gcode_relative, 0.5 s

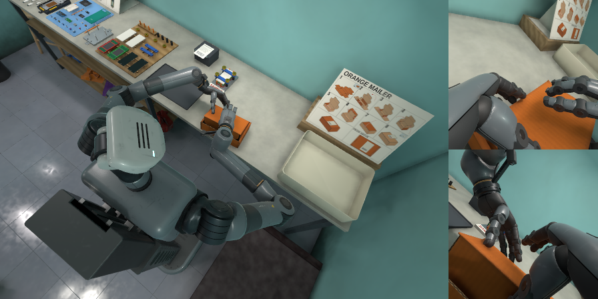R 546 16 917, 44 19 -88, 83 28 48, 96, tips 17 -14 122, 29 106 124, 6 107 125, -18 107 121. L 592 71 897, -55 -68 -49, -84 45 31, 89, tips 19 4 124, 28 -99 126, 6 -103 124, -17 -100 121. Base. Camera 4 -237 1775, 41 17 -89, 55 -83 10

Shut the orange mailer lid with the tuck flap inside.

T1 G91 G1 X-3.0 Y-0.3 Z1.5 A0.6 B-1.0 C-0.2 S89.3
T2 G91 G1 X-1.3 Y0.8 Z-1.9 A-0.6 B-2.3 C0.5 S72.9
T2 M100 (ring) 0.3 1.0 0.0
